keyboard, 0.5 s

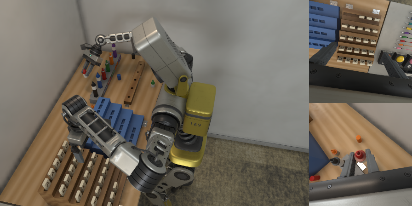R -396 997 1130, -48 71 -52, -73 0 68, 25. L -238 798 513, 0 100 0, -26 0 -97, 110. Base. Camera 1159, 0 74 67, 100 0 0

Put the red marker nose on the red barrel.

R> d72 f9 w79 q19 x25
